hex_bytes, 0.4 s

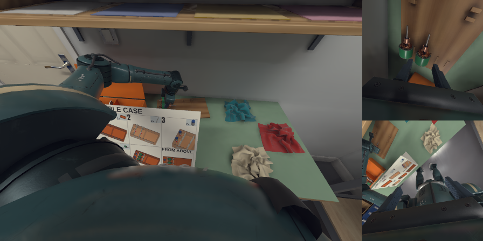R 128 -29 148, 0 100 0, 82 0 -57, 110. L -94 495 561, -31 91 28, 7 31 -95, 50. Base. Head 35 50. Camera 573, 0 77 64, 100 0 0

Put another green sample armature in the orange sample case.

80080080080080080000080C7E991379180081F91E800800800800800
